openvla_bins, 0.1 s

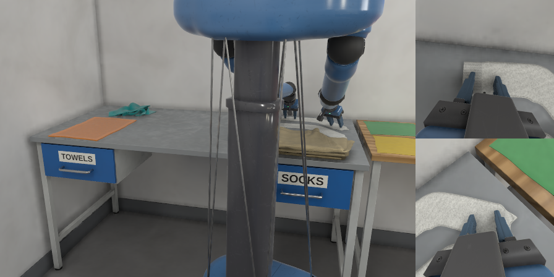R 678 -80 1998, 44 62 65, 70 21 -68, 43. L 471 -130 2162, 21 58 79, 94 10 -33, 43. Base. Camera 1319, 0 -96 -30

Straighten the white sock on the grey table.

129 129 129 128 128 128 118 128 129 128 128 128 128 118 128 128 128
